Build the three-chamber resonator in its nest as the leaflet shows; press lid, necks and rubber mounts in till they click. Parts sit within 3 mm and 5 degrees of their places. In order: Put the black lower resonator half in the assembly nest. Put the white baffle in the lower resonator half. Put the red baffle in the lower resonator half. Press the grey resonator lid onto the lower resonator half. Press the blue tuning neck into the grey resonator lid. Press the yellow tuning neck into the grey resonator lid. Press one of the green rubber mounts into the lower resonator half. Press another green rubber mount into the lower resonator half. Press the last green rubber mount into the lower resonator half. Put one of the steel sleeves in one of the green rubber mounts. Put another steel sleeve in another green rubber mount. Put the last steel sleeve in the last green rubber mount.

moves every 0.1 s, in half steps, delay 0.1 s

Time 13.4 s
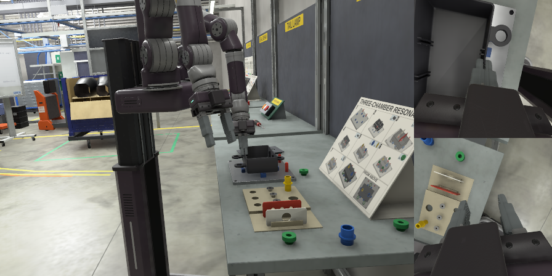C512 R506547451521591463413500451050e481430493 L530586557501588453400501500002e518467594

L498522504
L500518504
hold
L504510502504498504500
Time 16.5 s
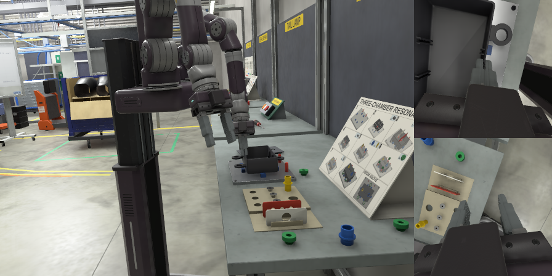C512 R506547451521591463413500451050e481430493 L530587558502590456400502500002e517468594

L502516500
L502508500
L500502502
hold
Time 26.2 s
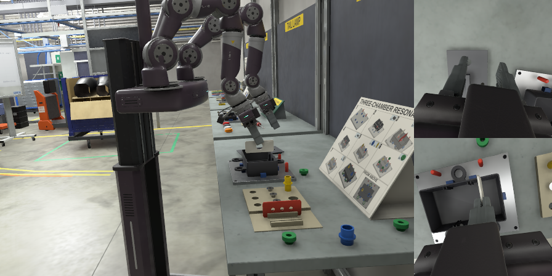C512 R544571551543590498498499400002e516451550 L573572622542591499499500400050e549451622

R498516574
R498510544
hold
hold
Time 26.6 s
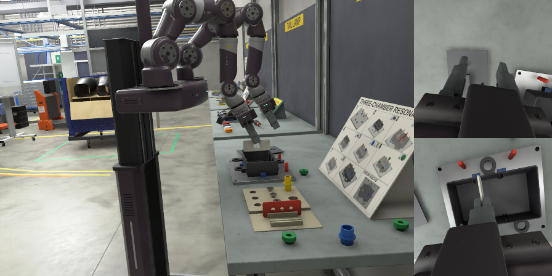C512 R544575567543590500500500400002e513454563 L573573622542591499499500400050e549451622

hold
hold
hold
R498500498
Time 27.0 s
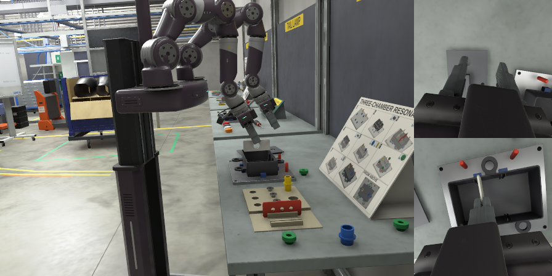C512 R544575567543590500500500400002e513454563 L573572621542591499499500400050e549451622

hold
hold
hold
R501500510
R503502520
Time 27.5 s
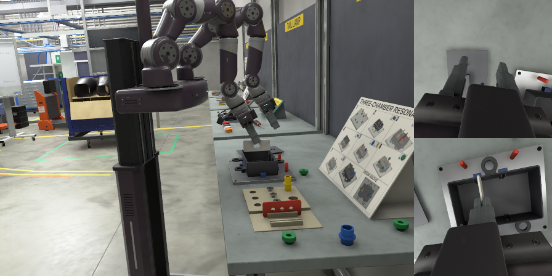C512 R544575567543590500500500400002e513454563 L573573621542591499499500400050e549451622

R503506514
R500510504
R498514500
R496514498
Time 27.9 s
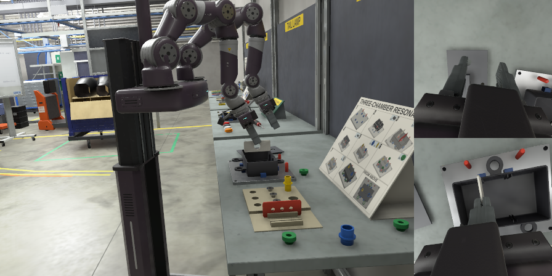C512 R545577570543590500500500400002e513456565 L573573622542591499499500400050e549451622

R496516498
R498516498
R500510498
hold
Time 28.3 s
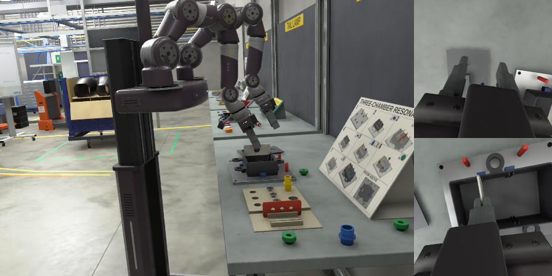C512 R544580570543590500500500400002e514460566 L573572621542591499499500400050e549451622

hold
R498510500
R498522500
R498526498
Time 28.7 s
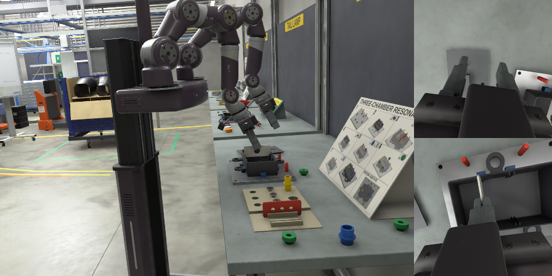C512 R544582570543590500500500400002e515461566 L573572621542591499499500400050e549451622

R498526498
R498526498
R498524498
R498514498
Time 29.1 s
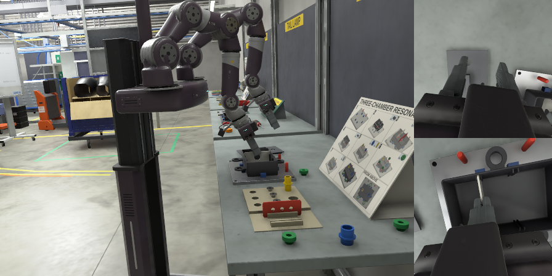C512 R544588570543590500500500400002e516467567 L573572622542591499499500400050e549451622

R498504498
hold
hold
R498500498500500500518
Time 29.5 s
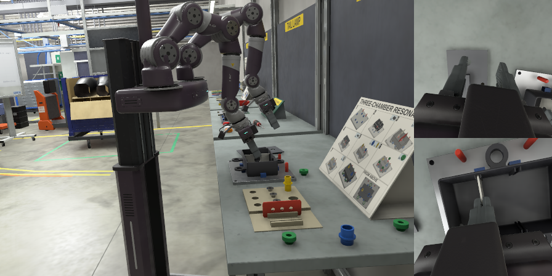C512 R544590570543590500500500400002e517469567 L573572621542591499499500400050e549451622

hold
hold
hold
hold
hold
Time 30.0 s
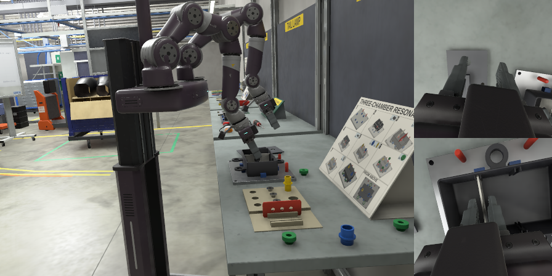C512 R545590570543590500500500400020e517469567 L573573621542591499499500400050e549451622

R498470500
R498442494
R498444462500498500500
R496464426e519464439 Le498500500
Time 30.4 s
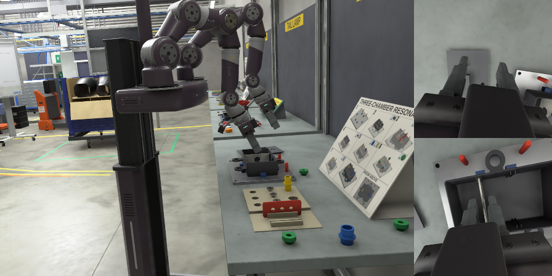C512 R544582569544590501500501400020e515463566 L573573622542591499499499400050e549451622

R495480402
R495490394500502502506
R493496394500504502500
R493498394500506500500
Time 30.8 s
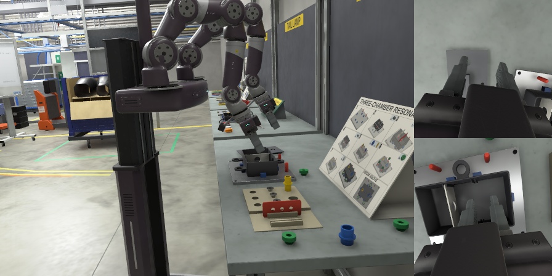C512 R544579548542591501501501400026e520458550 L573573621542591499499500400050e549451622

R493498394
R492500392498506500500
R494502392498508500500
R495504394500506500500
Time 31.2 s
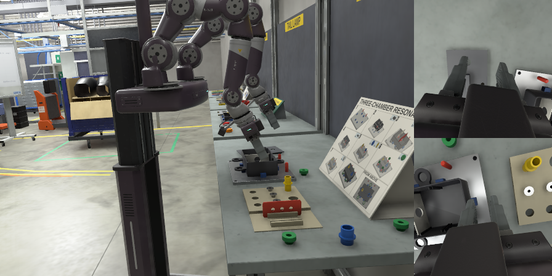C512 R544579524542591499497501400026e522458527 L573572621542591499499500400050e549451622

R495504394500506500500
R496504392
R495504394
R495506394
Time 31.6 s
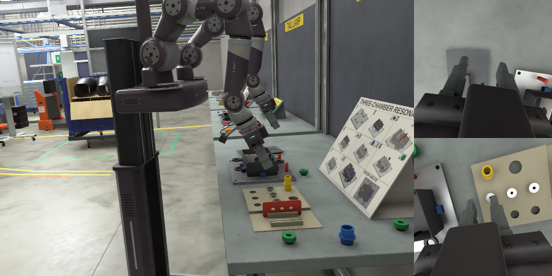C512 R543580498542591498494501400026e517459499 L573572621542591499499500400050e549451622

R497506394
R497508394498500500500
R497510394500496500500
R497512398500494500500
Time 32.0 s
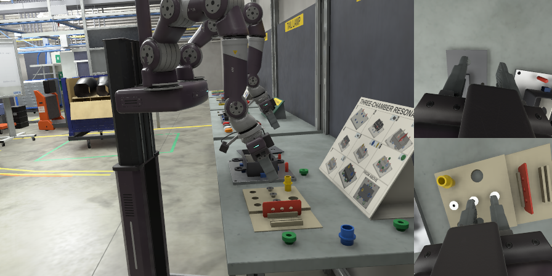C512 R543582478542591498495501400026e512461487 L573572621542591499499500400050e549451622

R495516412498494500500
R494516430498494500500
R496510462
R497502488
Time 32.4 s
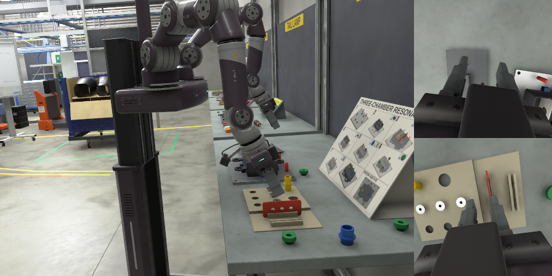C512 R542586461542591501500501400026e507466473 L573572621542591499499500400050e549451622

hold
R500496502
hold
hold
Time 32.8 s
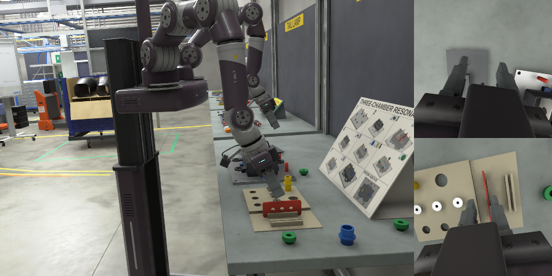C512 R542586460542591500500500400026e506466473 L573572621542591499499500400050e549451622

R500498502
R500498504
hold
hold
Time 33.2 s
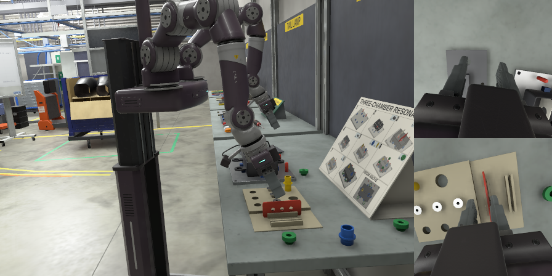C512 R542586460542591500500500400026e506466473 L573572621542591499499500400050e549451622

hold
R502502494
R505508486
R507520488
R508528498
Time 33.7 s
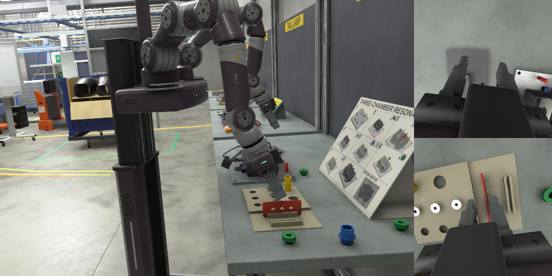C512 R543587459542591500500500400026e507468472 L573572621542591499499500400050e549451622

R506526502
R504520502
hold
hold
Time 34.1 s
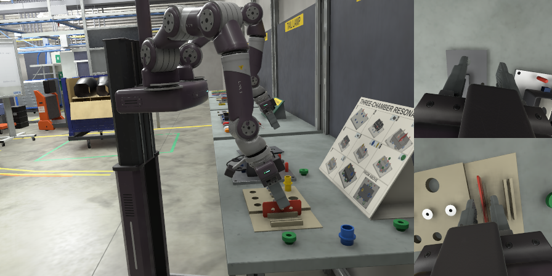C512 R545593458542591500500500400026e508474471 L573572621542591499499500400050e549451622

hold
R498498502500500500474
hold
hold
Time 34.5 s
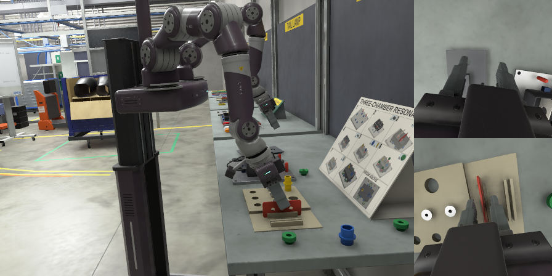C512 R545593458542591500500500400017e508474471 L573572621542591499499500400050e549451622

hold
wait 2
R498478500
R498456506
R500450532500504500500
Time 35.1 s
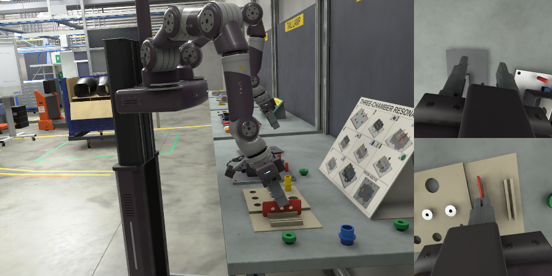C512 R545590458542591500500500400002e508470472 L573572621542591499499500400050e549451622

R499454564500508500500
R499460588500508500500
R499466600500508500500
R497472606500506500500
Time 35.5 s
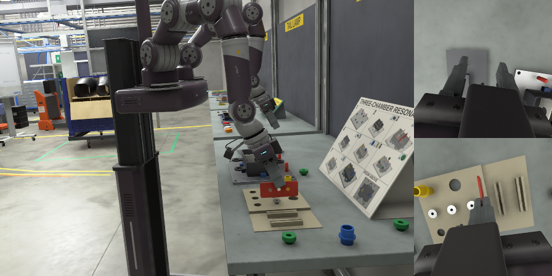C512 R545582470542591498495500400002e510462481 L573572621542591499499500400050e549451622

R498474608
R498476608
R498478608
R498482608
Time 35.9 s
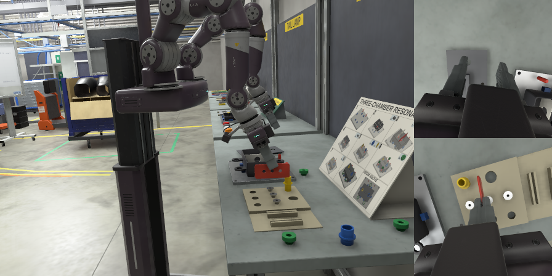C512 R545576493542591496492499400002e514455498 L573572621542591499499500400050e549451622

R500482608500496500500
R500484608500494500500
R500486608502494500500
R500488608502492500500
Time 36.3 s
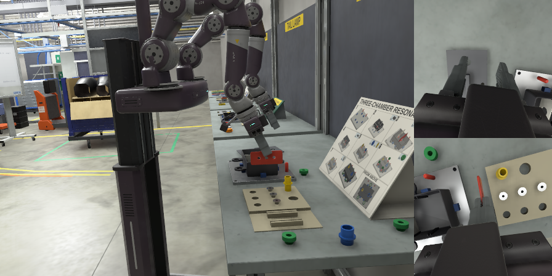C512 R545572516542591496494499400002e518451518 L573572621542591499499500400050e549451622

R500490610502492500500
R500496610502492500500
R499502606502492500500
R501514590
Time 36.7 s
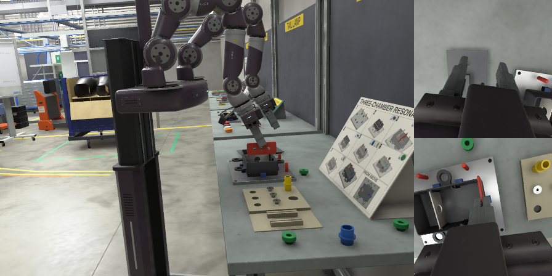C512 R545571543542591499499499400002e516450545 L573572621542591499499500400050e549451622

R500522568
R500516536502500500500
R499506512
hold
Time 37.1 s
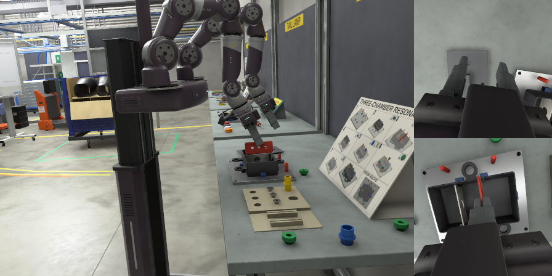C512 R545574555542591500500500400002e516453553 L573573622542591499499500400050e549451622

hold
hold
hold
hold
R498498498
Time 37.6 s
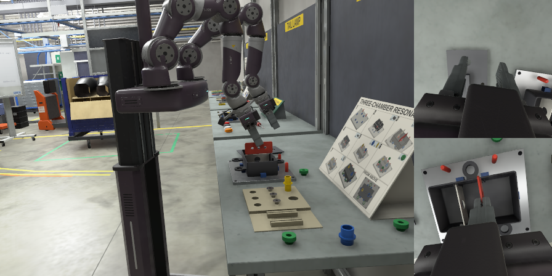C512 R545574555542591500500500400002e516453553 L573572621542591499499500400050e549451622

hold
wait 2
R500506496
R502512496
R500518496
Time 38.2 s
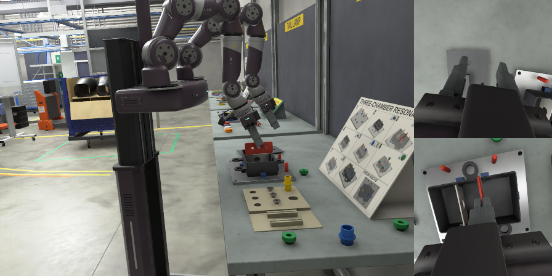C512 R545575555542591500500500400002e517454553 L573572621542591499499500400050e549451622

R498520498
R498520498
R498518498
hold
